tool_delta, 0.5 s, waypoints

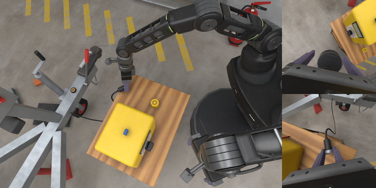R -161 930 420, -13 96 -24, -15 22 96, 30. L 130 685 36, 0 100 0, -35 0 94, 110. Camera 963, -8 92 37, 100 9 0

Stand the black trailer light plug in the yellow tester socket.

R494483454513523491470 L483537504485514512480
